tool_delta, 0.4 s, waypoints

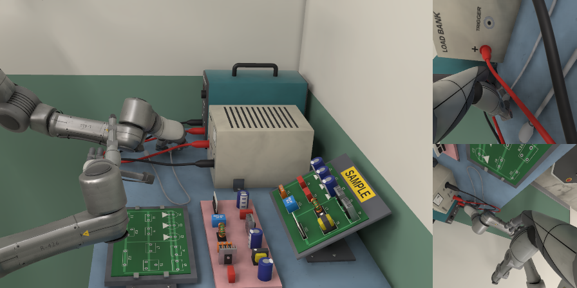R -215 499 1142, -4 -47 88, -31 84 44, 104, tips 9 -10 133, 25 112 135, 7 113 135, -11 113 131. L -112 710 1558, -13 75 64, -98 0 -19, 1, tips 18 -39 122, 19 -65 123, 7 -47 71, -11 -44 63. Base. Camera 723, 2 40 91, 100 -4 0

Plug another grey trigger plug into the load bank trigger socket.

R499500500i500500500r500500500 L474494444518497522499t501490496i502510495m500499496r500499497 B500500500
